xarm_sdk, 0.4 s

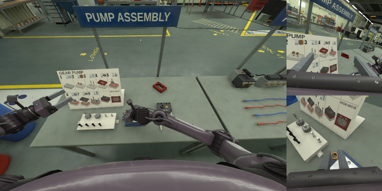R 448 104 97, 49 56 -67, 75 -67 -1, 18. L 457 392 282, 75 -66 -7, -63 -74 24, 110. Base. Camera 129 -1 674, 62 -3 -78, -4 -100 0
right.set_servo_cartesian([447.7, 103.9, 96.7, -179.4, -48.3, 47.8])
right.set_gripper_position(142)
left.set_servo_cartesian([457.0, 392.4, 281.7, 106.5, -75.7, 32.8])
left.set_gripper_position(850)
base.move(0.0, 0.0, 0.0)

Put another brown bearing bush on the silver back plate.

right.set_servo_cartesian([442.5, 63.5, 74.3, -179.7, -48.3, 37.2])
right.set_gripper_position(0)
left.set_servo_cartesian([457.2, 392.8, 281.5, 106.5, -75.8, 32.9])
base.move(-0.1, 0.0, 0.0)
